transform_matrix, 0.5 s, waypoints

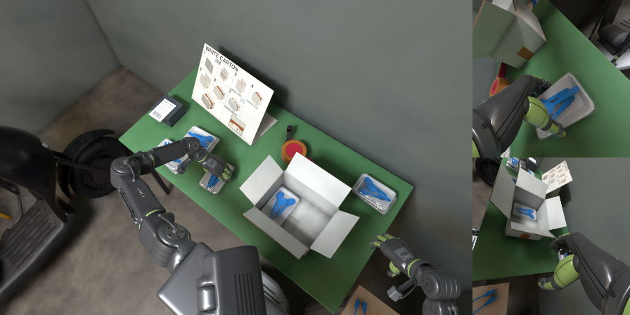R 421 -275 269, 0 1 -100, 50 87 1, 71, tips 15 4 124, 21 89 126, 4 90 125, -13 91 122, -28 92 108. L 387 413 22, 11 9 -99, -11 99 7, 96, tips 15 11 123, 21 -105 124, 4 -103 125, -13 -103 122, -27 -95 107. Base. Camera 47 -91 1311, 32 34 -89, 63 -77 -7
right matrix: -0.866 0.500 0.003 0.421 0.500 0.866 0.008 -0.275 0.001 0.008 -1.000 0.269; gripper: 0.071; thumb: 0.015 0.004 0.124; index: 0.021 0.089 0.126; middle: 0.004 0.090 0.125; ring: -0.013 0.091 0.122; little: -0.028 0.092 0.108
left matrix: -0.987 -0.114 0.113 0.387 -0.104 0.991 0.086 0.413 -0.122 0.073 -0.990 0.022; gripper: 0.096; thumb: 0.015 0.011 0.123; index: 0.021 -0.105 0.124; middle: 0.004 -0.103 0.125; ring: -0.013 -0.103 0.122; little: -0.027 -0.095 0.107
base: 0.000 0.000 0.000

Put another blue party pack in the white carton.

right matrix: -0.866 0.500 0.002 0.421 0.500 0.866 0.007 -0.274 0.002 0.008 -1.000 0.269; gripper: 0.072; index: 0.021 0.090 0.126; little: -0.028 0.093 0.108
left matrix: -0.987 -0.113 0.113 0.388 -0.104 0.991 0.086 0.414 -0.122 0.073 -0.990 0.071; gripper: 0.085; thumb: 0.015 0.001 0.126; index: 0.021 -0.099 0.126; middle: 0.004 -0.102 0.125; ring: -0.013 -0.104 0.122; little: -0.028 -0.098 0.105
